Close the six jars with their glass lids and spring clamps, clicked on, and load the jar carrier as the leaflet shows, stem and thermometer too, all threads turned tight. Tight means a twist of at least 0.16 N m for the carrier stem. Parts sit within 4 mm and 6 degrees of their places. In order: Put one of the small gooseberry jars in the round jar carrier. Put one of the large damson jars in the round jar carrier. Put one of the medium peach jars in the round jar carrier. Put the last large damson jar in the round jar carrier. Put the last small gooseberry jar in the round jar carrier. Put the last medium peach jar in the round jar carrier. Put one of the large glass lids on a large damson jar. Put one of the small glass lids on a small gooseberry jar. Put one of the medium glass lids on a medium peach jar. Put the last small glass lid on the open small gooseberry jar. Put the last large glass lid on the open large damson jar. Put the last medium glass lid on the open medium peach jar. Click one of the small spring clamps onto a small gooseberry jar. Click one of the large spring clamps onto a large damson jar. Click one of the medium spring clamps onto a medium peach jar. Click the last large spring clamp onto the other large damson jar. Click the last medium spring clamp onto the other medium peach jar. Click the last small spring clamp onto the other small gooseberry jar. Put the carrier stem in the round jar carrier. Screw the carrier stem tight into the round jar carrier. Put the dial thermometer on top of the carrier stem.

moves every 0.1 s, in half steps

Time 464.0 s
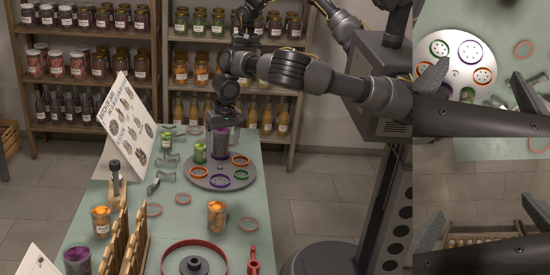C530 R543676711500600500402500480110e596591740 L522699577500600500408500460087e562611534

B500500577
R500498497 B500500579
B500500580
B500500577
B500500574
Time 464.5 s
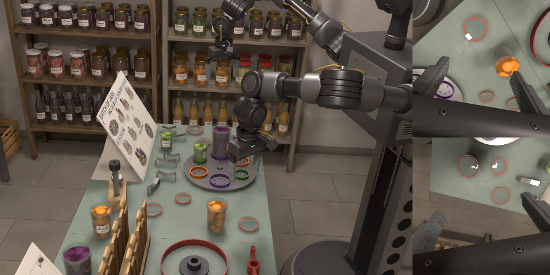C530 R520676669500600500412500453110e562591713 L539699535500600500424500435087e590611506

B500500571
B500500563
R501500502 B500500556
B500500548
R501500504 L500498503 B500500540
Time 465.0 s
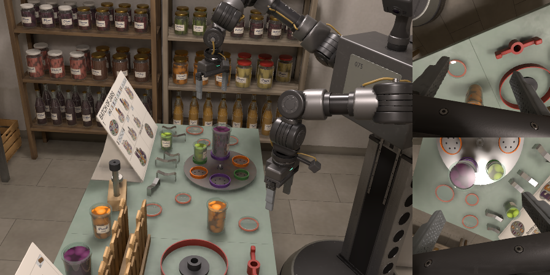C530 R511676633500600500425500434110e542591685 L561699508500600500441500419087e617611491

B500500529
L498498504 B500500518
R500500506 L497500505
B506500501
L500500503500502500500 B515500499
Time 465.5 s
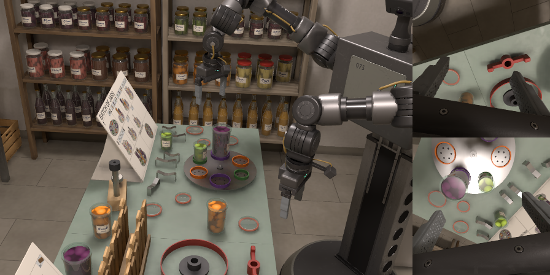C530 R510676624500600500429500429110e537591678 L567699502500600500446500416087e624612488

B526500499
B536500499
B546500500
B553500500
B559500500
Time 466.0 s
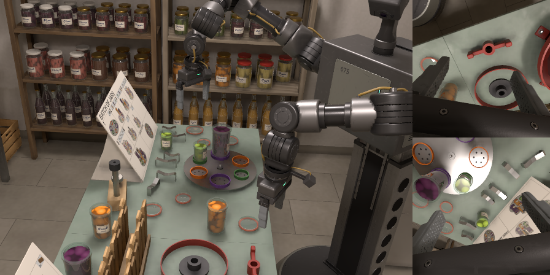C530 R492676612500600500429500429110e520591666 L549699490500600500446500416087e606611476

R500500500 B564500500
B565500500
B566500500
B565500500
B560500500
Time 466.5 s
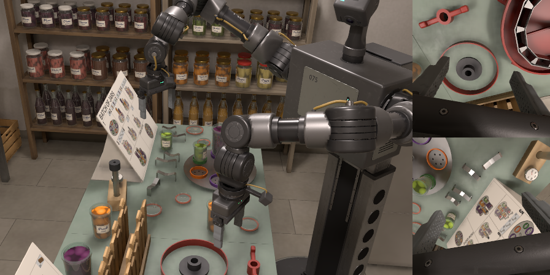C530 R463676592500600500429500429110e491591646 L520699470500600500446500416087e577611456

B554500500
B548500500
B540500500
B530500500
B519500500
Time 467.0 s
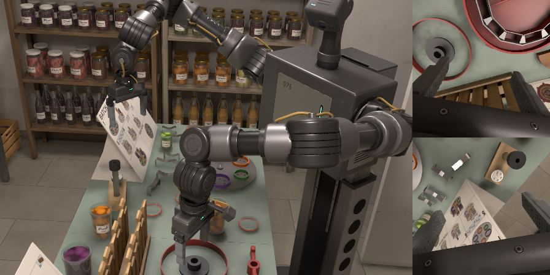C530 R442676579500600500429500429110e471591633 L499699456500600501446501416087e557611442

B508500499
B502500495
B499500487
B499500475
R497502503 L496500501 B500500464
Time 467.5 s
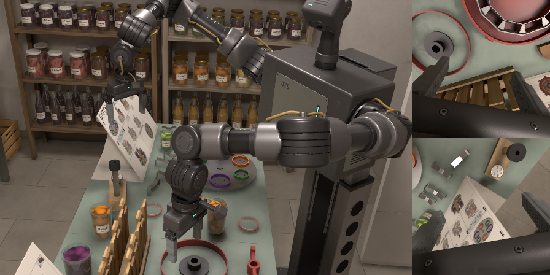C530 R442676584500600500427500432110e472591637 L494699459500600501442500418087e551611443

B500500455
L498500504 B500500447
L501498504 B500500439
R503498503 B500500433
B500500427
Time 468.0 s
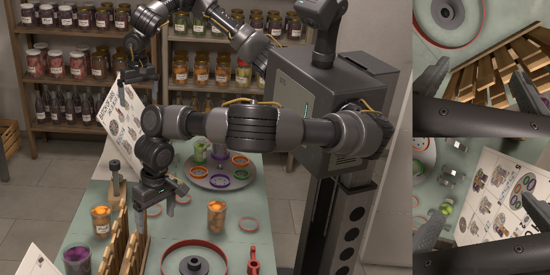C530 R449676617500600500414500449110e489591662 L473699484500600501427500432087e525611457

B500500424
R501500502 B500500421
L501500502 B500500421
B500500422
B500500425
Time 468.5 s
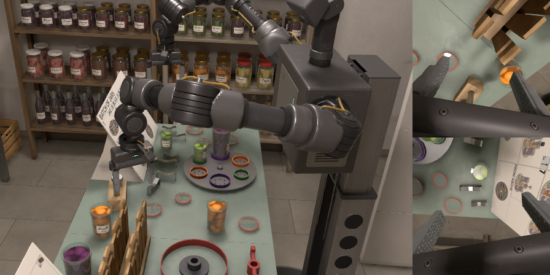C530 R470676659500600500403500476110e522591691 L454699525500600500410500457087e496612483

B500500428
B500500434
B500500440
B500500448
B500500456
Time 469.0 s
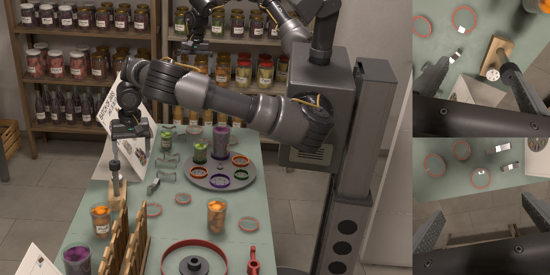C530 R496676688500600500400500500110e554591706 L449699562500600500402500480087e479612511

R499500496 L500500497 B500500466
L499500496 B500500476
R497498497 B500500487
R497498497 L499500496
L499500496
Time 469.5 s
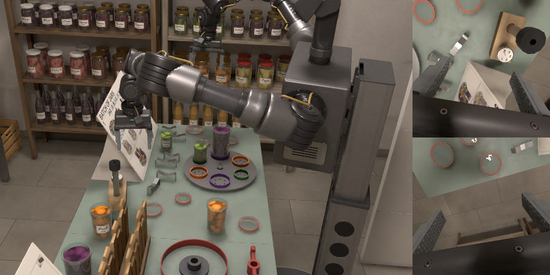C530 R506676695500600500400500508110e565591709 L449699573500600500401500487087e475612520

hold
hold
hold
L493502477500498500497
L484504448500496500500
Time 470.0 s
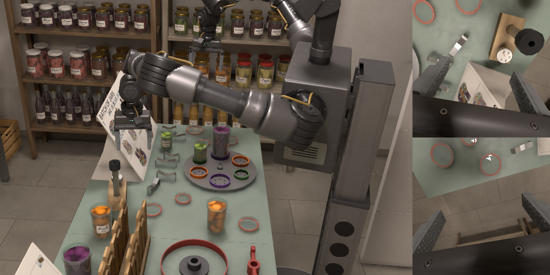C530 R506676695500600500400500508110e564591709 L448699572500600500401500487087e475612519

L471510411500492500500
L464518388500488500500
L462532374500488500500
L461544372500488500500e501524409
L461554375500488500500e504526420
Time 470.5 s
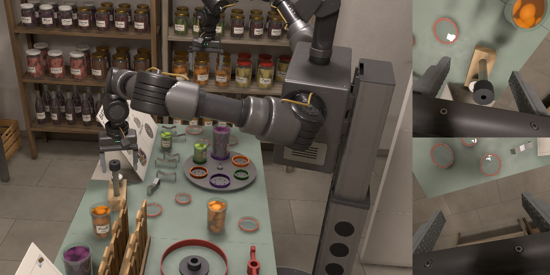C530 R505676695500600500400500508110e564591709 L440705545500600500402500478084e474616498

L462556382498488501500
L469550400498490501500
L477538425
L486522456500496500500
L494508481
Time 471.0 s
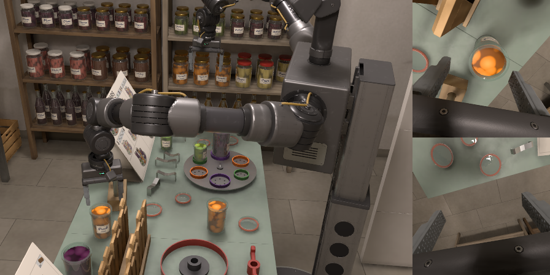C530 R505676695500600500400500508110e564591709 L433716522500600500404500471084e475622485

hold
hold
L501500502
hold
hold
hold
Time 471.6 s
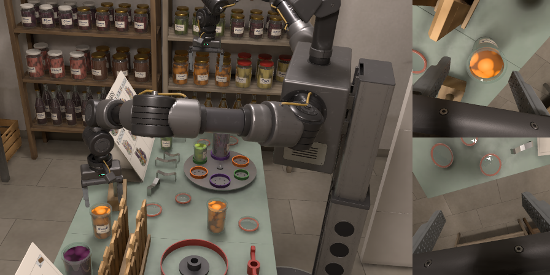C530 R505676695500600500400500508110e564591709 L432716522500600500404500471084e475623485

hold
hold
L500500503
hold
L500498500
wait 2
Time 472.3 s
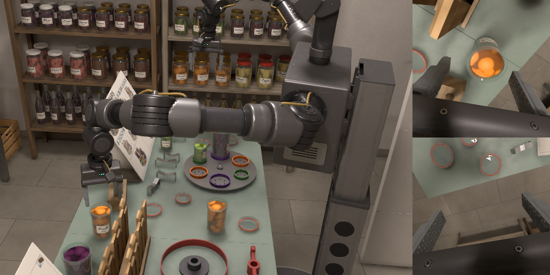C530 R505676695500600500400500508110e564591709 L432716522500600500404500471084e475622485

L493516501
L483534502
L483548502
L490548501
L496542501
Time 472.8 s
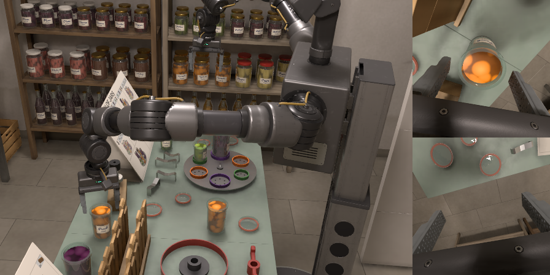C530 R505676695500600500400500508110e564591709 L430724523500600500404500471084e473628488

L499530498
L502516499
hold
hold
hold
L500500500500500500460
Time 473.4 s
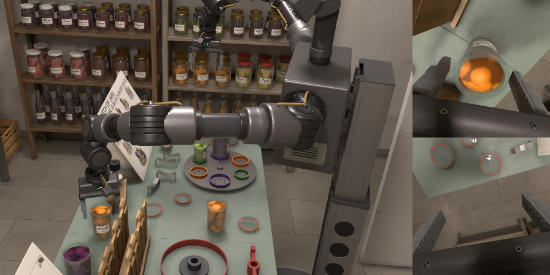C530 R505676695500600500400500508110e564591709 L430728523500600500404500471084e473631489

L499500498500500500460
L500500500500500500460
L500500500500500500460
L500500500500500500490
L500500500500500500490
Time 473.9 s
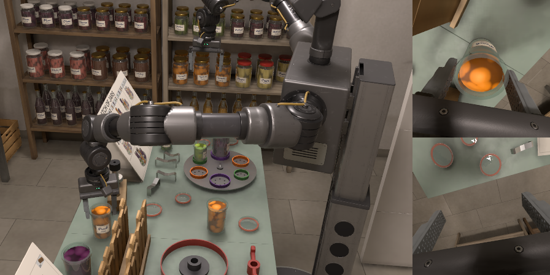C530 R505676695500600500400500508110e564591709 L429728523500600500404500471067e473631489

L504490505500500500490
L512472514
L527452532501502502500e505462496
L546440553501504502500e506454500
L563438570500506500500e504458510
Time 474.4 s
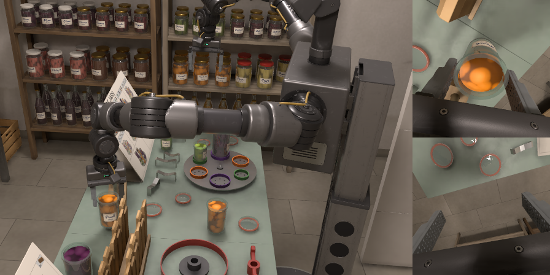C530 R505676695500600500400500508110e564591709 L436720530499600500404499472067e474625488

L569444580500506500500e501464523
L572458583500508500500e499470530
L576476585502508499500e497480539
L579486588502508499500
L580494589499506498500
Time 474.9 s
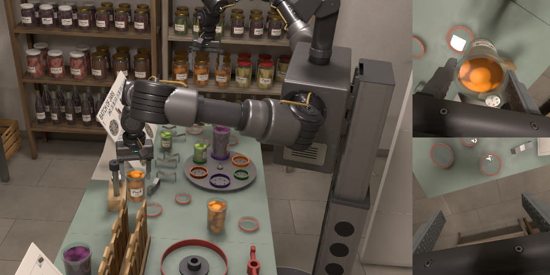C530 R505676695500600500400500508110e564591709 L454712551499600500402499479067e473619496

L577498589500506500500
L578500591500508500500
L579500588502508499500e499502578
L579498588500508500500e502498585
L577498589500506500500e508498591
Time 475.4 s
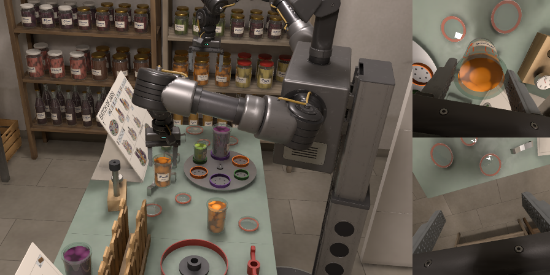C530 R505676695500600500400500508110e564591709 L474713574499600500401499485067e473619515

L579498588500506500500e512502593
L580498589502508499500e516504592
L579498588502508499500e523504597
L576500588502508499500e528504597
L573502585500506500500e533506596
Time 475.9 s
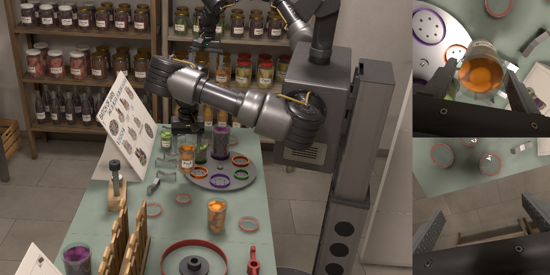C530 R505676695500600500400500508110e564591709 L493713596500600500400500491067e477620539

L566510573500506500500e530512580
L550522555e524518561
L530526532
L512518514
L503506503
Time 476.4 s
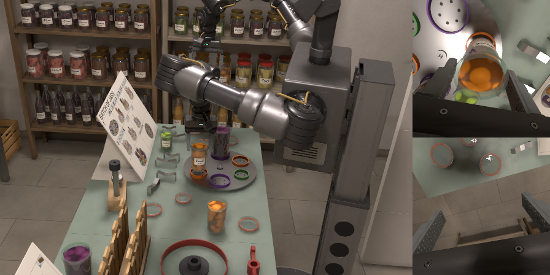C530 R505676695500600500400500508110e564591709 L502718606500600500400500493067e483624554

L500500500
L502498499500502500500
hold
hold
hold
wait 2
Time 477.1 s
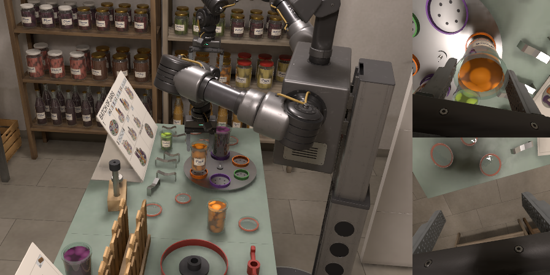C530 R505676695500600500400500508110e564591709 L502718606500600500400500494067e483625554

L500498497
hold
hold
hold
L503508500
L503518500
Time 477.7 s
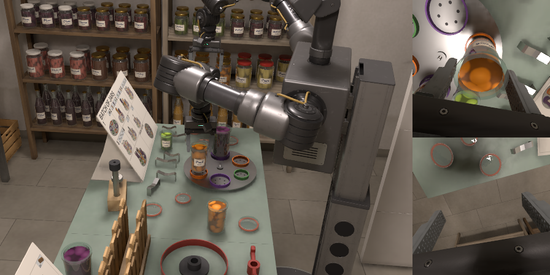C530 R505676695500600500400500508110e564591709 L502720606500600500400500494067e482625554

L503522500
L500520500
L500518500
L502516499
L502510499
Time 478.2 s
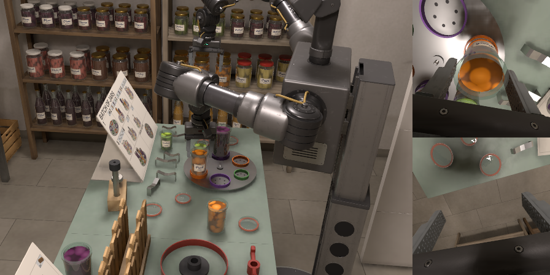C530 R505676695500600500400500508110e564591709 L502725606500600500400500494067e482630554

hold
hold
L500504500500500500526
hold
hold
hold
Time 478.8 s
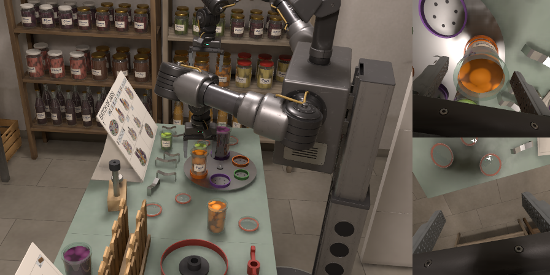C530 R505676695500600500400500508110e564591709 L502725606500600500400500494094e482630554

hold
hold
L499484496
L496460490
L486440475
